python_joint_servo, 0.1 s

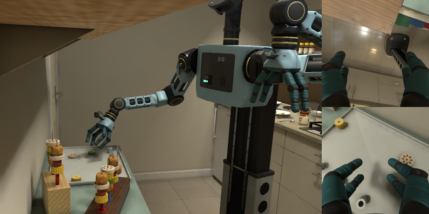R joints -21 44 15 97 68 -50 55, 459 -434 94, 60 22 -77, 34 -94 0, 49, tips 19 -33 131, 19 32 131, -19 32 131, -19 -33 131. L joints 86 110 -57 125 -71 113 -70, 272 433 428, 0 0 -100, 0 -100 0, 112, tips 19 66 131, 19 -66 131, -19 -66 131, -19 66 131. Torso joints 873. Base. Camera 937 972 548, -50 -85 -18, -86 50 4
right.servo_j([-0.358, 0.761, 0.262, 1.686, 1.182, -0.868, 0.965])
right.gripper.move(0.049)
right.move_thumb(0.019, -0.033, 0.131)
right.move_index(0.019, 0.032, 0.131)
right.move_middle(-0.019, 0.032, 0.131)
right.move_ring(-0.019, -0.033, 0.131)
left.servo_j([1.498, 1.915, -0.989, 2.184, -1.233, 1.968, -1.226])
left.gripper.move(0.112)
left.move_thumb(0.019, 0.066, 0.131)
left.move_index(0.019, -0.066, 0.131)
left.move_middle(-0.019, -0.066, 0.131)
left.move_ring(-0.019, 0.066, 0.131)
torso.move(0.873)
base.move(0.000, 0.000, 0.000)

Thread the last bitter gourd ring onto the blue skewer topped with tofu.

right.servo_j([-0.334, 0.767, 0.319, 1.531, 1.219, -0.843, 0.923])
